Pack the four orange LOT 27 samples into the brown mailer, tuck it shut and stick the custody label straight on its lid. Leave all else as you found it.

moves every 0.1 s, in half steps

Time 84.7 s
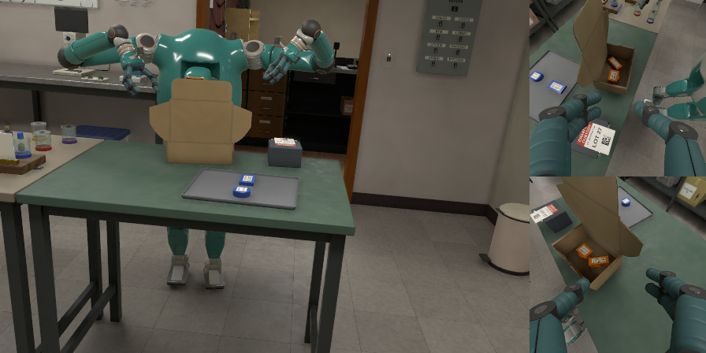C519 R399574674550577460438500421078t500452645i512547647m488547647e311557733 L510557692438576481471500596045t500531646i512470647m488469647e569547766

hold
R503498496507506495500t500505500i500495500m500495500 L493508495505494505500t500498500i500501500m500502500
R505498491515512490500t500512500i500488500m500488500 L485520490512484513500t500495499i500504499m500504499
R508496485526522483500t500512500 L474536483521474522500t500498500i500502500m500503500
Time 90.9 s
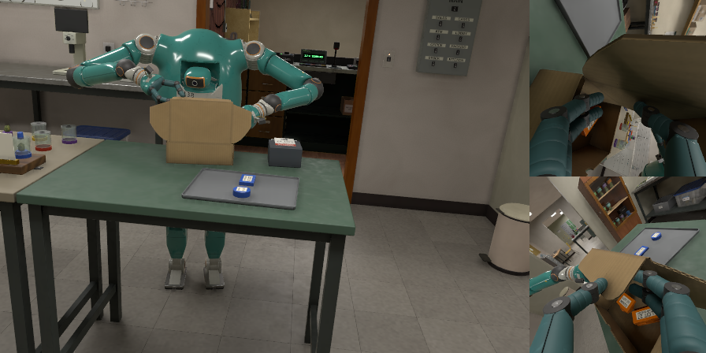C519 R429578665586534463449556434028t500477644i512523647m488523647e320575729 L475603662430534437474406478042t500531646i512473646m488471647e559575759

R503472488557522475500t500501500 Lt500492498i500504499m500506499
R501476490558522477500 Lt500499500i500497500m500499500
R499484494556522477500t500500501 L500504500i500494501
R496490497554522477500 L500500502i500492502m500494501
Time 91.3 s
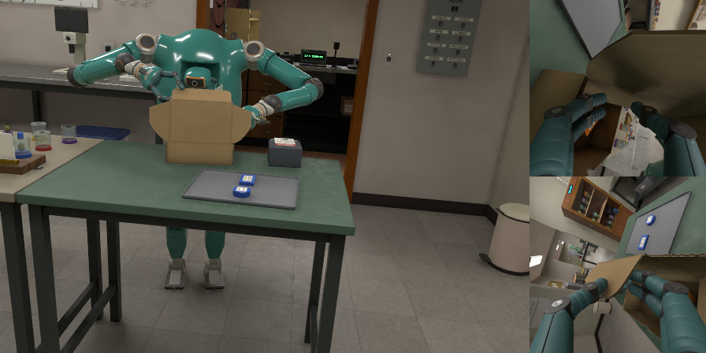C519 R430573663586534463454585473027t500478645i512521646m488523647e322574727 L475603661430534437474406477035t500528645i512477646m488475646e559575759

R483496496546518480500t500499501i500501500 L500496502i500492502m500495501
R467498494536514483500i500502500 L500494504i500492501
R451500494527512489500t500499500i500503501 L499488508m500499500
R438502489517512494500t500496500i500505501m500503500 L499482512t500504500i500491500m500497500
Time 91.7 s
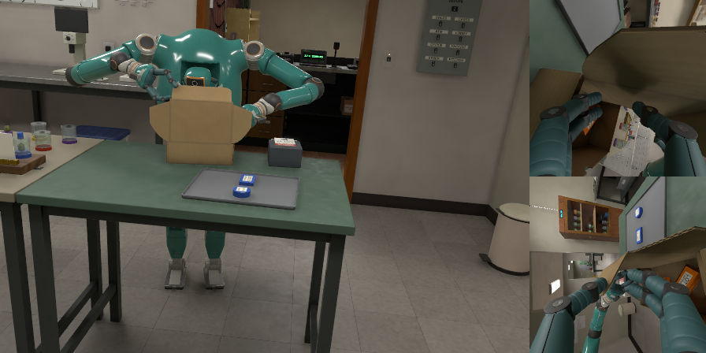C519 R423572662586534462464593503028t500477646i512522646m488523647e318574731 L475602662430534437475406477042t500529645i512469647m488471647e560574759

R427506479511520495500t500487500i500513500m500512500 L508476519500498500500t500513500i500488499m500489499
R419510464507532495500t500480500i500520500m500520500 L522470528498496500500t500518500i500485499m500483499
R426512442503544496500t500480500i500521500m500521500 L550462532496488500500m500486500
R441512427502552496500i500514500 L576454531496478500500i500494500
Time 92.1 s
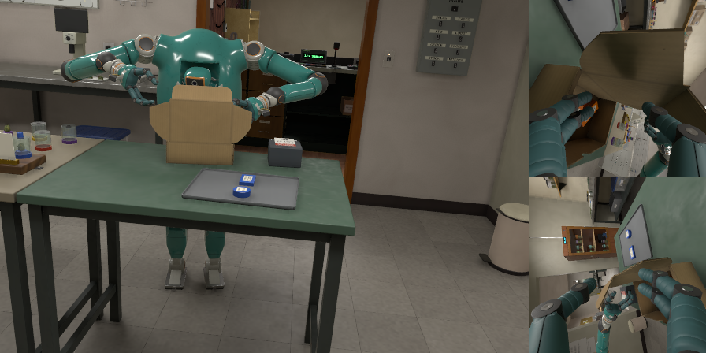C519 R407574654577534446470594516064t500458646i512540647m488540647e311570738 L480595667433533434476406477072t500545645i512455646m488457646e565569765

R468514421502552496500 L592450511498472500500
R493510424499550494500 L597448484498470500500
R507506445499536494500 L589450453498468500500
R512502470500520496500 L572454429500468500500
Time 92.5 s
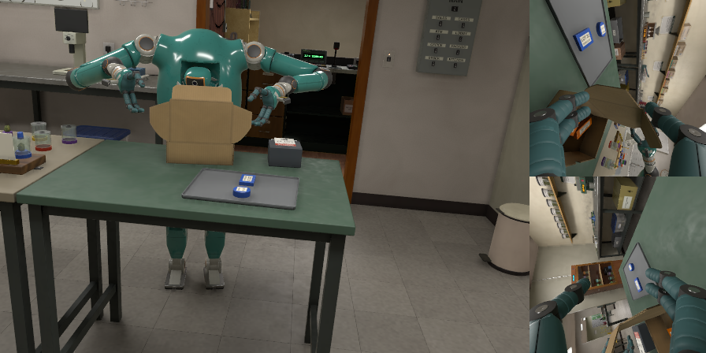C519 R402576640558532425480595524077t500452646i512546647m488547647e319579734 L498585667447532422480405475077t500547645i512453647m488454647e570565775

R509500489500508498500 L539460421500470502500
L507466427500472504500e462544440
L487480447500480504500
L484490470
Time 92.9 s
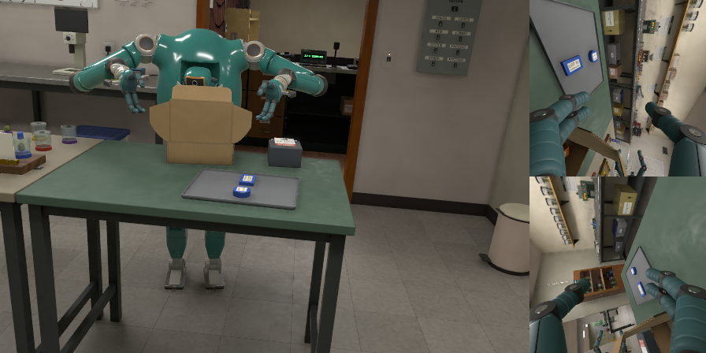C519 R403575637554531422483595525077t500452646i512547647m488547647e321581733 L505576650464531412488405471077t500548645i512453647m488454647e564572765

L491500489500496500500
hold
hold
hold
hold
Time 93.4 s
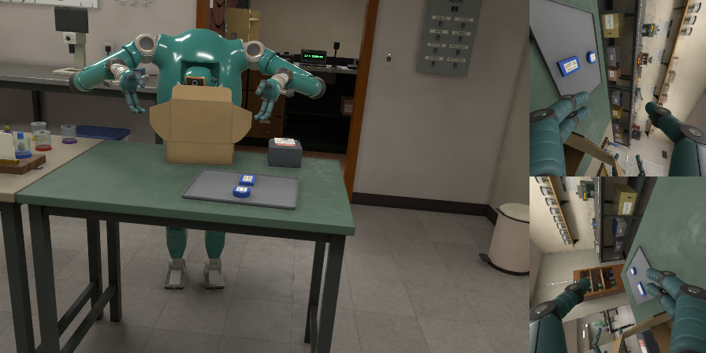C519 R403576637554531422482595525077t500452646i512547647m488547647e321581733 L504576649466531411489405471077t500548645i512453647m488454647e562574763

hold
R506502503500502500500 L494502501500502500500
R513502508 L488504503
R518502516500502500500 L485504510500502500500
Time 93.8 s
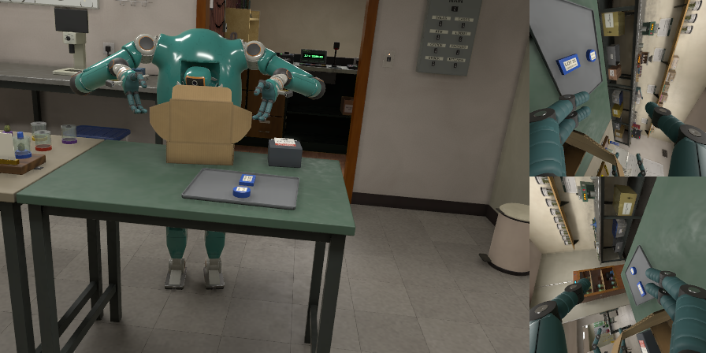C519 R405576638553531421483595526077t500452646i512547647m488547647e322583732 L502576649465531412489405471077t500548645i512453647m488454647e562574762

R517502524 L484502518
R508504533 L487502528
R503506538 L490504535
R501506540e486508520 L491506539m500499500
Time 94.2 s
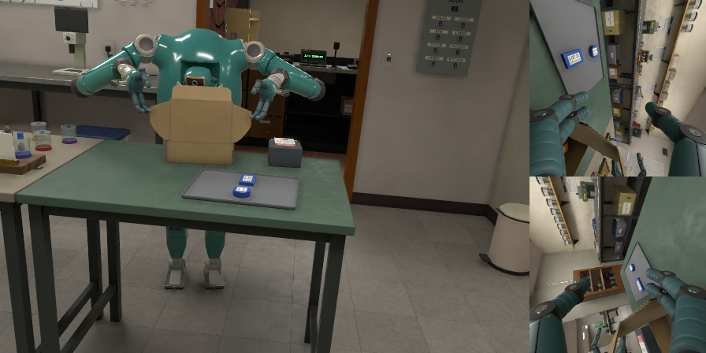C519 R407577646553531421482595526077t500452646i512547647m488547647e322586735 L499577655464531412488405471077t500548645i512453647m488454647e562577765

R505508540e488510520 L486508538500502500500
R509508539e494514517 L484508536
R515508538500498498500e500516516 L478510533
R520510536500496498500 L472510532500504502500
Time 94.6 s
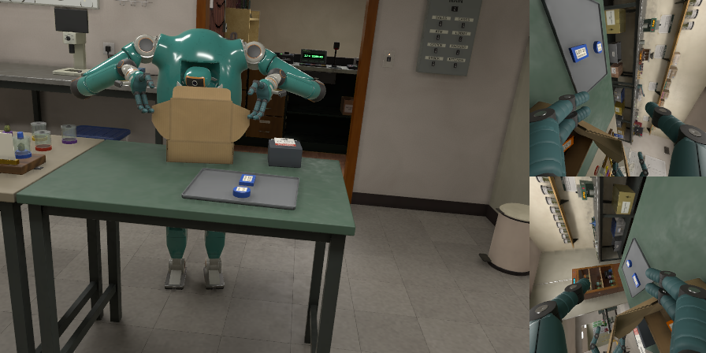C519 R408578654553531421481595525077t500452646i512547647m488547647e320588739 L496578663464532412487405471077t500548645i512453647m488453647e564578770

R526508533500494498500 L467506528m500499500
R530510531502494498500 L464510522500506502500
R533508526502492498500 L464508517500510502500
R535504522500488502500 L462504515500514498500m500499500e501492492
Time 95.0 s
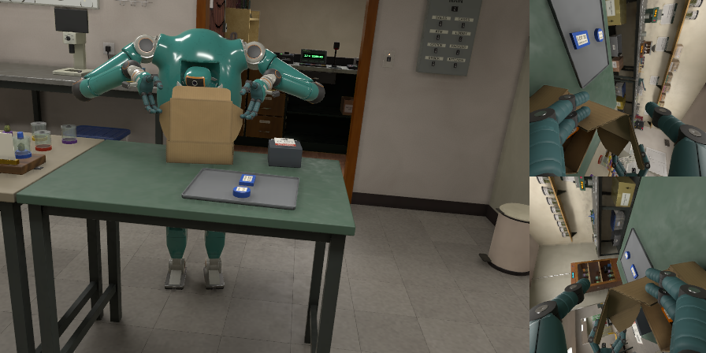C519 R413580660557532424480595525077t500452646i512547647m488547647e321590740 L490580668459532414486405472077t500548645i512453647m488453647e563581771

R537502520497482506500 L461502513497516492500e503482488
R536502518490480517500 L461502509494520483500e504476481
R538502517485478526500 L459502509491524473500
R538504517480476533500 L461502509487526463500
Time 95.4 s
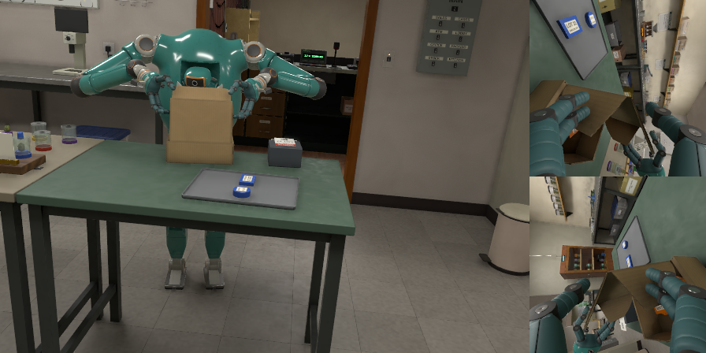C519 R422580664563535431463592513077t500452646i512547647m488547647e322586735 L481580670451535420466408480078t500548645i512453647m488453647e564575767

R534502514476476537500 L463500509485524460500
R528502511480480531500 L470502506486518467500
R519500508486486520500 L480502504491512477500
L490500501497508488500
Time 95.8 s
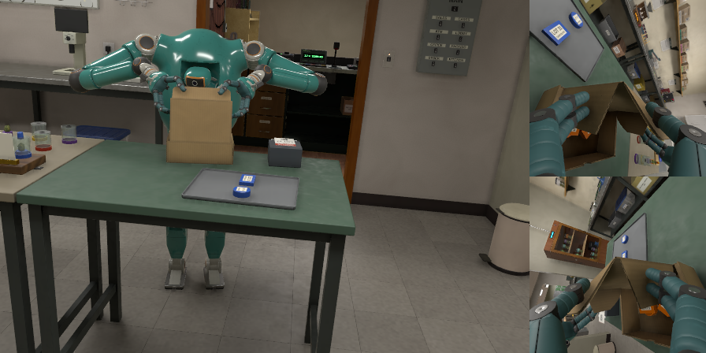C519 R427581666565539435444583495078t500452646i512547647m488548647e322579730 L475580672450540423444417493079t500548645i512453647m488451647e563570762

R504500502498498502500m500499500
Rm500498500 Lm500502500
L500502500m500503500
R500500500502500500500 L500502498502498502500
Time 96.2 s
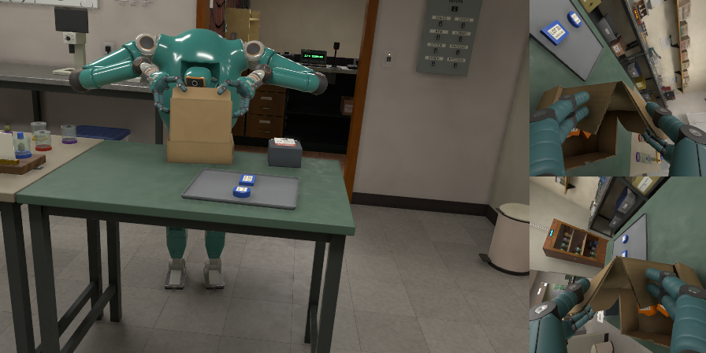C519 R427581667564540435444583495078t500452646i512547647m488548647e323579729 L475580672450540423444417494079t500548645i512453647m488451646e563569761

R502502496514502498500m500497500 L500502496510498503500t500501500m500503500
R503504490526502499500e505470477 L499502492523496503500m500503500
R505510487539502505500e514454466 L497508488536496500500m500503500
R505516489546498511500 L493514491544500497500m500503500
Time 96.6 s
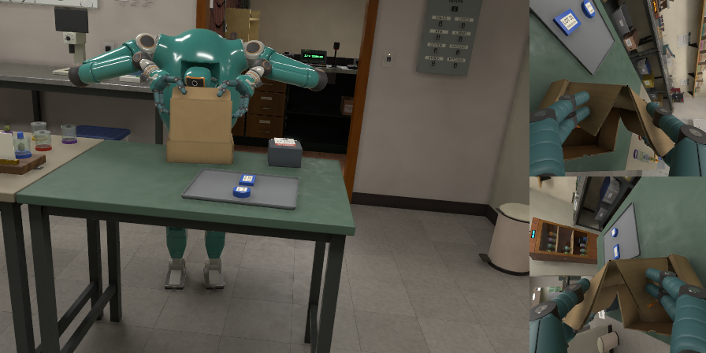C519 R428582665563554444442580513077t500452646i512547647m488547646e324573725 L475582670451554431445420476079t500549645i512453647m488453646e562565757

R509520505534490518500 L489520505535508486500t500499500
R511532521517482524500 L484532520522516479500m500502501
R508536533498478518500 L486536532504520481500
R502540536487476510500 L488542536490524487500
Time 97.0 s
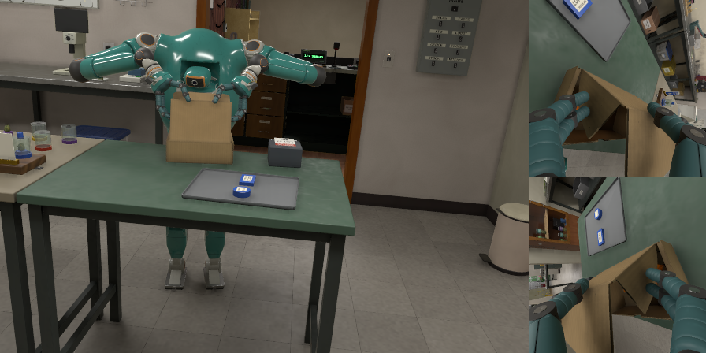C519 R429589670561567457430571512078t500451646i512547647m488547646e327567721 L472588675452567444433430475080t500550645i512453647m488453647e560560751

R498538534478476503500 L492540535481526492500t500496501
R496530531474476501500 L496534531477524493500
R495518523473480513500 L499522522478520485500
R493502509471484528500 L501506512478516472500
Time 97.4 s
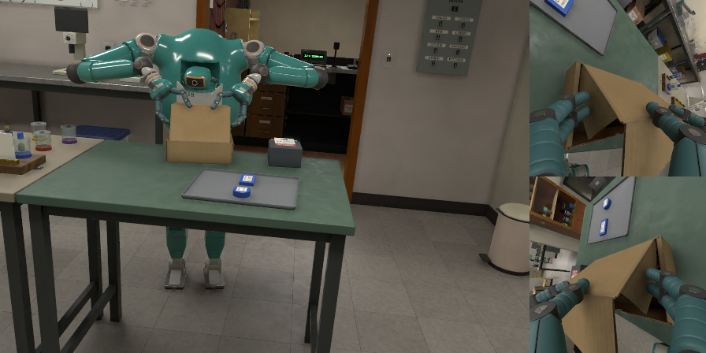C519 R428594676563564455425565487078t500452646i512547647m488548646e322570726 L471593681449563442424436497079t500549646i512453647m488452647e563563757

R494490497464482535500 L506494499476520465500t500497500e501474488
R495486489460476533500 L509488491471526461500
R496484484459466529500 L506486485467534462500m500501500
R500480484461462525500m500501500 L502480484468538466500m500499500
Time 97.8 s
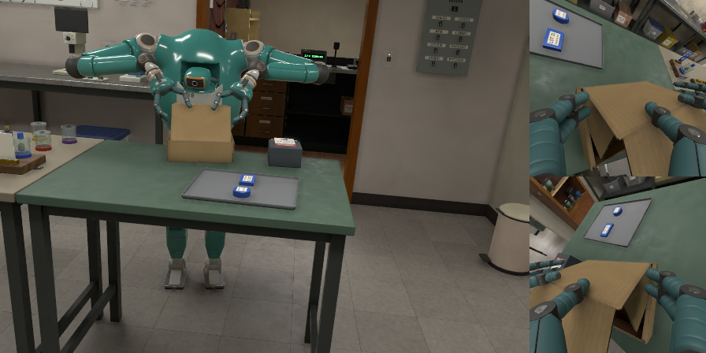C519 R427591673558564449419538455077t500452646i512547647m488546647e323564723 L473591679454563438412461526076t500547646i512453647m488454647e563557755

R503486488470468520500 L500486486475532475500
R505492491480478515500 L499492490482524484500t500499500
R503496496489490507500 L499494494491512491500t500501500
hold
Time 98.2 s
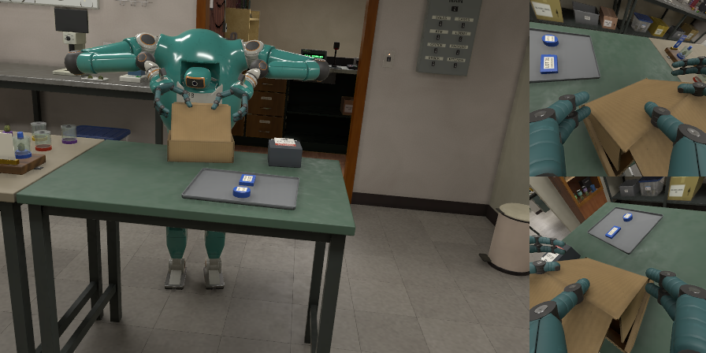C519 R428589672559562449423524440078t500452646i512547647m488547647e322561722 L473589677452562438413475542076t500547646i512453647m488454647e563554755

R500502502500500500500 L500500500500500500500t500502500
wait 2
R500500500
R500496502498492500500
R501490508496482497500
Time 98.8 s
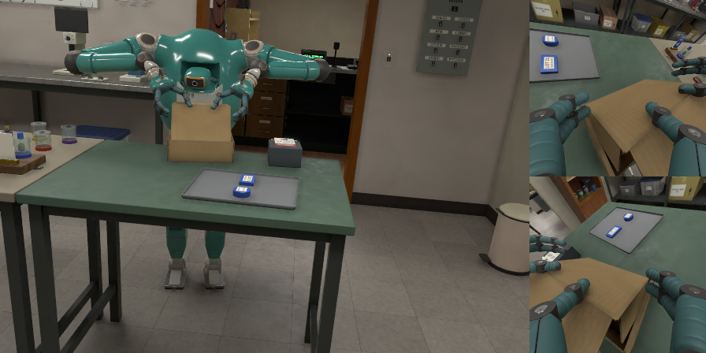C519 R428589672560562449424524440077t500452646i512547647m488547647e322560722 L473589677452562438413475542078t500548646i512453647m488454647e563554755

R502484518491468495500
R503480528487454492500
R506482532481446490500
R506490534475448491500
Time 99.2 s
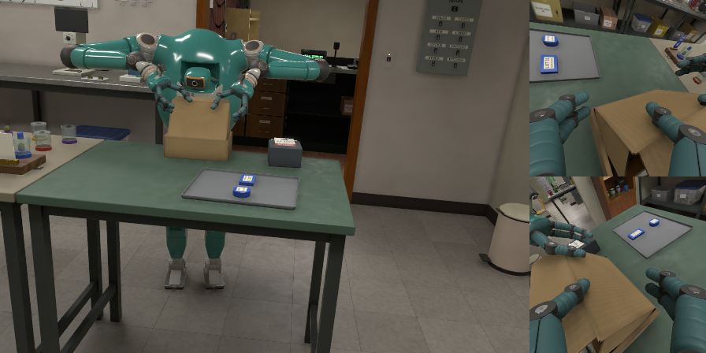C519 R430585678577554466448521417077t500452646i512547647m488547647e316555727 L473589677452561438413475542078t500548646i512453647m488454647e563554755

R508498533473458493500
R508506533476474499500
R508512533478490505500 L498496500
R506516532481504508500 L498488500
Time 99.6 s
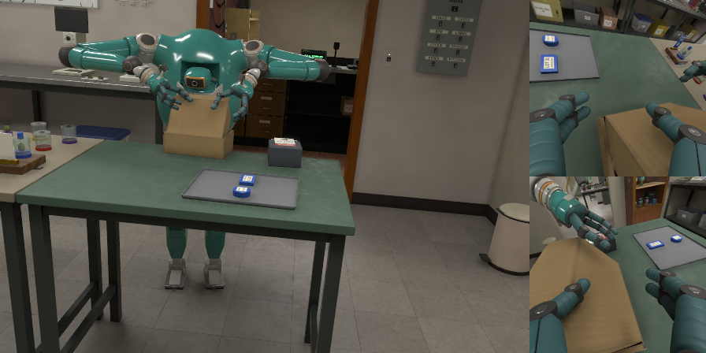C519 R431585685583548473467505406077t500452646i512547647m488547647e314555729 L472589677452562438413475542078t500548646i512453647m488454647e563554755

R505512526487510508500t500499499e500514504 L495484491500504498500
R504506514493508505500e502510502 L488486469499512492500
R500502504496504502500e502506500 L479504444499518488500
R500504500500502500500e500504500 L468534421500524482500
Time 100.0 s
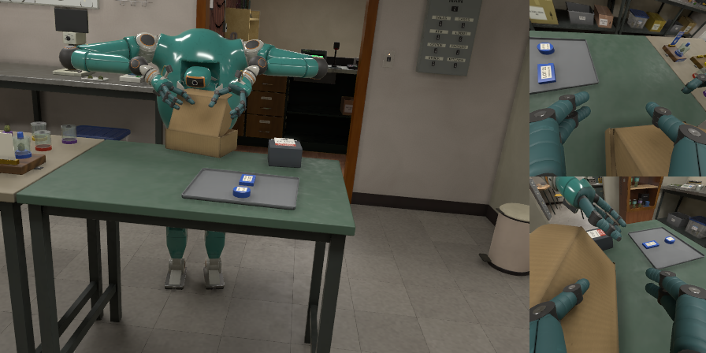C519 R432587688580549465462497408078t500452645i512547647m488547647e314557730 L471586672451563440415478547078t500548646i512453647m488454647e559552749

Rt500500501 L463556410499528478500
L460558406497532476500
L459564408497532476500
L458562406497532476500
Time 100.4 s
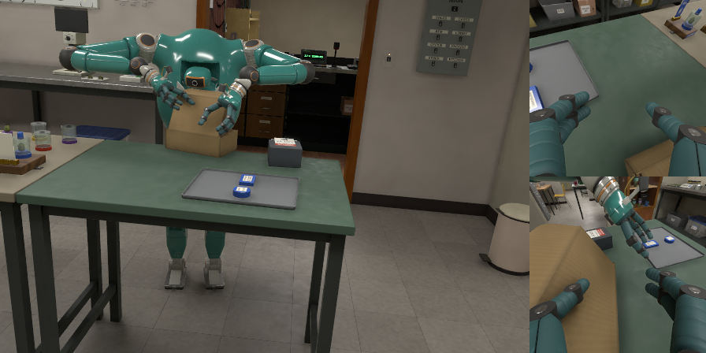C519 R432587688580549465461497408078t500451646i512547647m488547647e314558730 L462599651450572452426493567078t500548646i512453647m488454647e543556733

L461562414497532478500
L465562430498528480500
L472558455496522486500
L482548486497512492500
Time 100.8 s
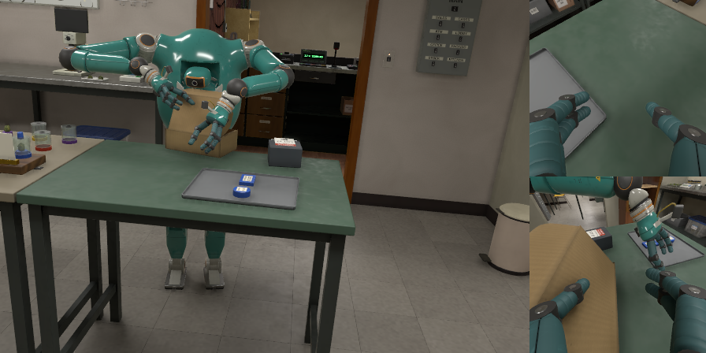C519 R432587688580549465461497408078t500452646i512547647m488547647e314558730 L454611637451578461440503580078t500548646i512453647m488454647e523561722

R500500500498500500500 L493534509498504496500
R500502500494500503500 L497518523
R502508502487500508500 L497508525500500498500
R504518502473500513500 L497502523
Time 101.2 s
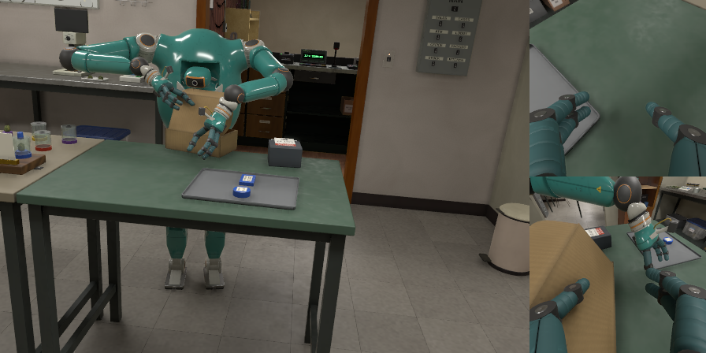C519 R432588688578550463461492408078t500452646i512547647m488547647e315559730 L452617640452579461443505582078t500548646i512453647m488454647e524563723

R503524496465502514500 L498500514
R503528490467502512500
R504528483479502507500t500501499 L500500502
R504528479494500501500
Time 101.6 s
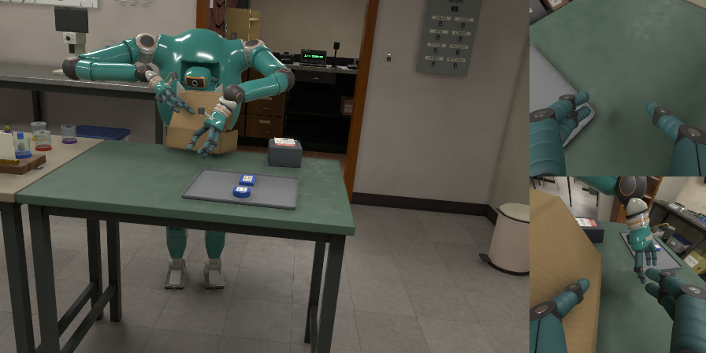C519 R433593686574548452462470412078t500452646i512547647m488547647e317568730 L452617642452579461443505582078t500548646i512453647m488454647e525563724

R503524475507500495500
R503520471517498492500
R503518473519498490500
R501512478517498490500t500499501
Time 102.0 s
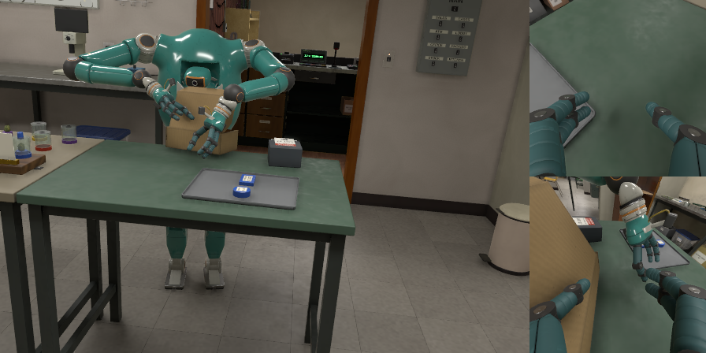C519 R433598680577548457462480410077t500453645i512547647m488547647e318567729 L452617642452579462443505582078t500548646i512453647m488454647e525563724

R501506488511500493500
R501500494
R500502500502500500500
hold
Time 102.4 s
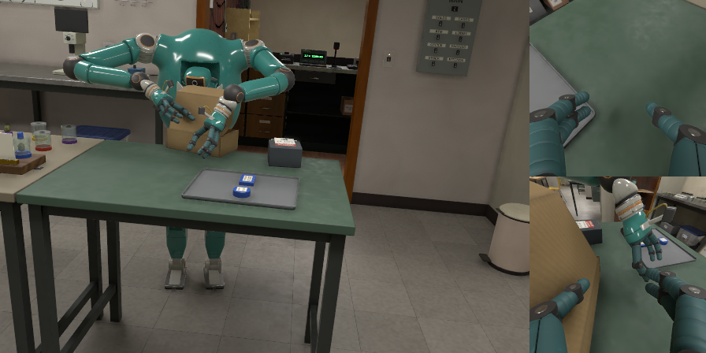C519 R434599679578547460462486409078t500452646i512547647m488547647e318566728 L452617642452579462443505582078t500548646i512453647m488454647e525563724

R500500500
hold
L506494501t500492500i500508500m500507500
L516482502500500502500t500488500i500512500m500511500
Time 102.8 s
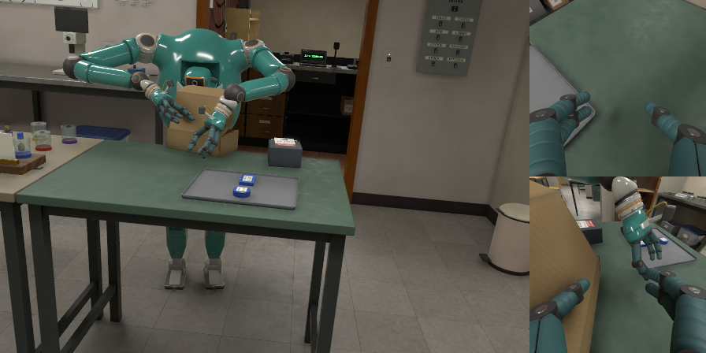C519 R433599679578547460462486409078t500452646i512547647m488547647e318566728 L452617642452579462443505582075t500547646i512454647m488455647e526563724

L537468510502502504500t500489500i500512500m500511500
L564462526505504507500t500489500i500512500m500512500
L588464542505502509500t500498500i500502500m500502500
L597472555505500509500t500493499i500505499m500506499
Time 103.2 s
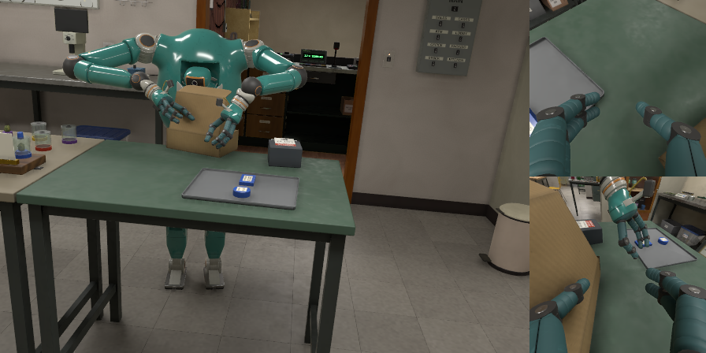C519 R434599679578547460462486409078t500452646i512547647m488547647e318566728 L468609649447577464444500583050t500534646i512467647m488467647e538560730

L599478567505500509500t500499500i500501500m500501500
L596476575505500509500t500494499i500504500m500505499
L587474582505500509500t500498500i500502500m500502500
L575472590503502508500t500496499i500503499m500503499
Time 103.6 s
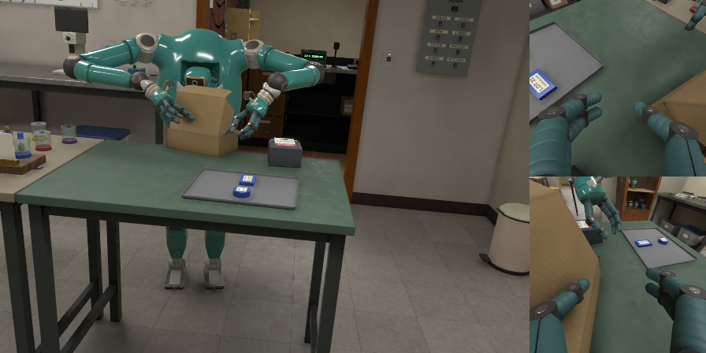C519 R434599679578547460462486409078t500452646i512547647m488547647e318566728 L487604665443575466444494582042t500530645i512470646m488471646e557557747

L562476599503506508500t500500501i500501500m500501500e566466593
L548484609503510508500t500501500
L532492615503508508500
L518496617505498507500
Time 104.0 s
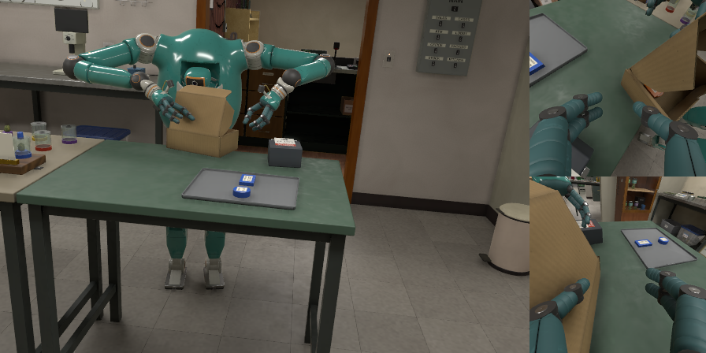C519 R434599679578547460462486409078t500452646i512547647m488547647e318566728 L497600689438572470448490585042t500530645i512471646m488471646e570550768

L505502604507484507500
L490506580507466507500
L479510559507456507500
L470510536505460505500
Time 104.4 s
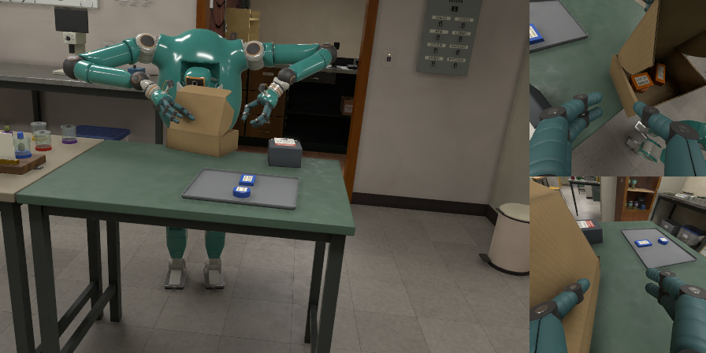C519 R434599679578547460462486409078t500452646i512547647m488547647e318566728 L494602705443570458429484568042t500530645i512471646m488471646e574539784

L466512516505466505500
L465512506503466506500e501548490
L462518503502468504500e498580482
L456522501502470502500e492598471
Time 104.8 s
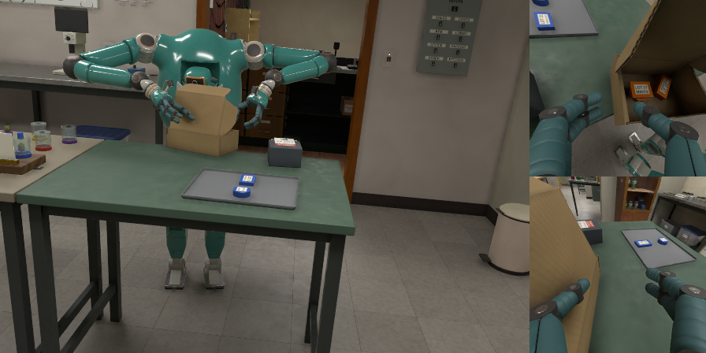C519 R434599678578547460462486409078t500452646i512547647m488547647e318566728 L487604706450570448417480552042t500530645i512471646m488471646e574548782

L462520499500478502500
L475510495
L490506497500496500500
hold
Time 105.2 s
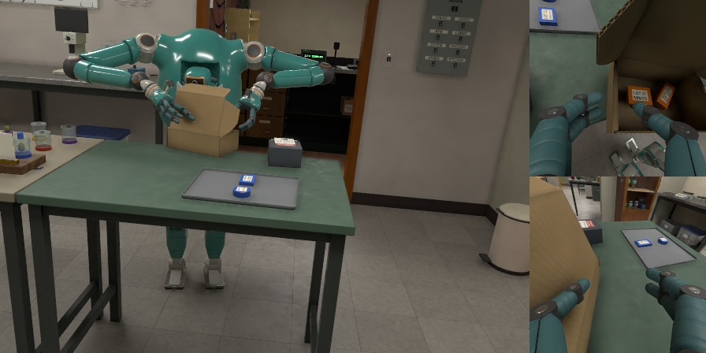C519 R434599679578547460462486409078t500452646i512547647m488547647e318566728 L481607706455569443412479543042t500530645i512471646m488471646e572560777

hold
hold
L497512494t500496500i500505500m500505500
L494526487
L494536481t500496500m500505500
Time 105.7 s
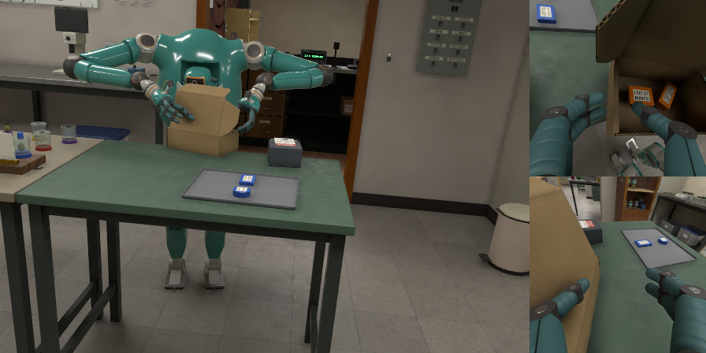C519 R434599679578547460462486409078t500452646i512547647m488547647e318566728 L481610705455569444412479543036t500528645i512474646m488475646e571563776

L493540479t500496500i500504500m500505500
L494538481t500496500i500504500m500505500
L494530483t500496500i500504500m500505500
L497516490t500496500i500504500m500505500
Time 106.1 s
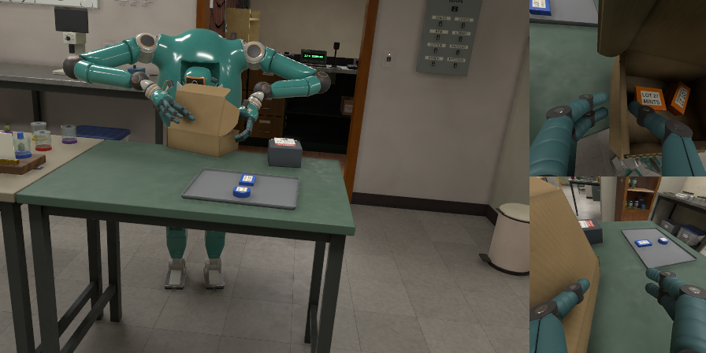C519 R434599679578547460462486409078t500452646i512547647m488547647e318566728 L480618700456570444412479543027t500523645i512479646m488480646e568570774

Lt500496500i500504500m500505500
Lt500496500i500504500m500505500
Lt500496500i500504500m500505500
L500500500t500496500i500504500m500505500
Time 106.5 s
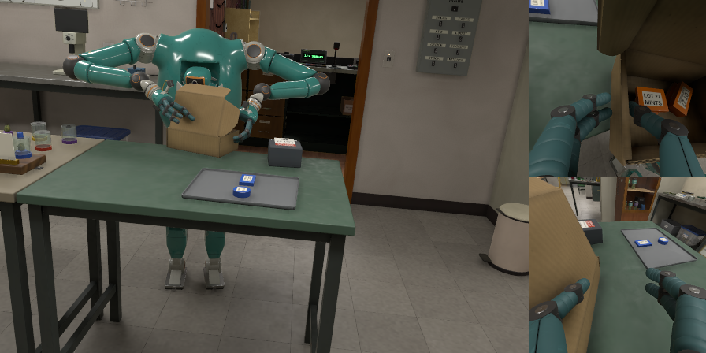C519 R434599679578547460462486409078t500452646i512547647m488547647e318566728 L479618700456569443412479543017t500518645i512483646m488486646e568571774

Lt500496500i500504500m500505500
Lt500496500i500504500m500505500
Lt500501500i500504500m500501500
Li500504500
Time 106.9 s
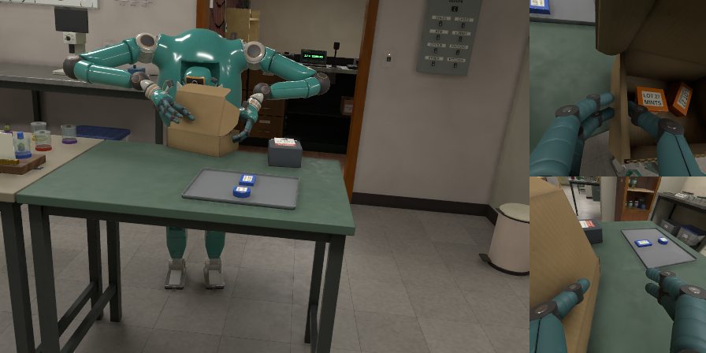C519 R434599679578547460462486409078t500452646i512547647m488547647e318566728 L479618700456569443412479543011t500516646i512487646m488489647e568571774

Li500504500m500500499
Li500505500
Li500505500
Li500505500
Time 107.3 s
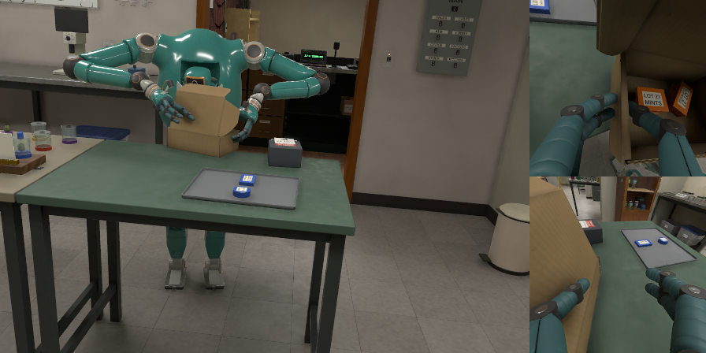C519 R434599679578547460462486409078t500452646i512547647m488547647e318566728 L479618700456570443412479543010t500518645i512492647m488489646e568571774

Lt500496499i500502499m500503499
R500500498 Lt500491497i500504497m500506498
R497500490 Lt500488495i500507496m500508497
R492500483
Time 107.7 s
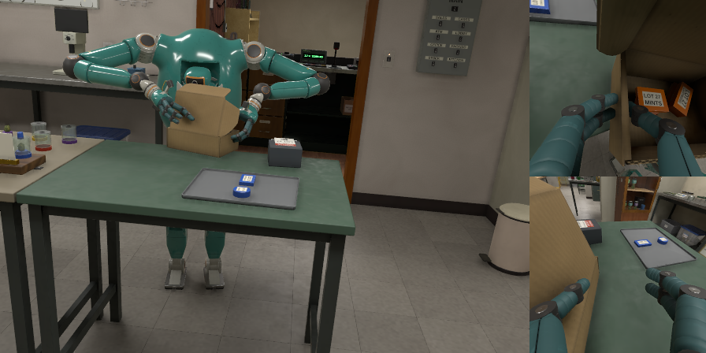C519 R433599678578547460462486409078t500452646i512547647m488547647e318566728 L479619700456570444412479543006t500515645i512493646m488491646e568571774

R484500470 Lt500490496i500508496m500508497
R475500457502502500500
R462496452509508493500
R452490457516514484500 Li500508497
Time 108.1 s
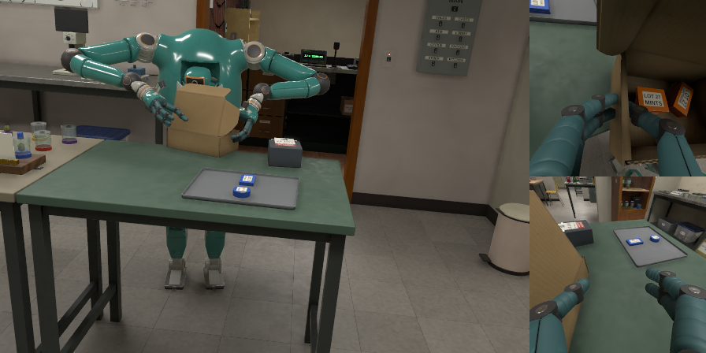C519 R428599670578547459459489409078t500452646i512547647m488547647e317560727 L479619700456570443412479543006t500515645i512494646m488491646e568571774

R452482468527524477500
R457476475535530470500e477492525
R463474480540532465500e479502527
R468472482542532463500e481512526 L500500496
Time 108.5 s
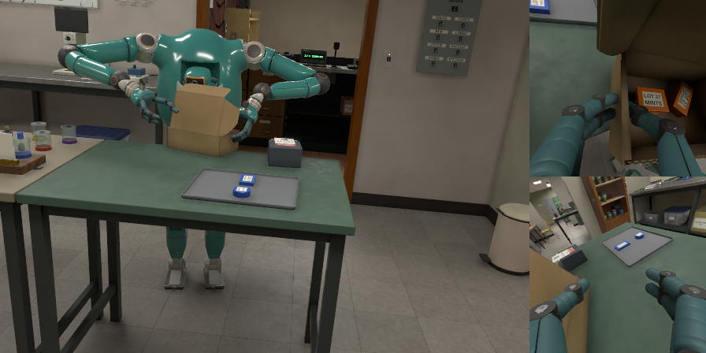C519 R418593663579539453441525423078t500452646i512547647m488547647e312557732 L479618700456570443412479543006t500515645i512494646m488491646e568571774

R465472480542532463500e483514526 L499500490500498500500
R463474478542532463500e485512524 L498500484500496500500
R463470474540532463500e487508522 L499500476500494500500
R461472475542532465500 L498500470500492502500
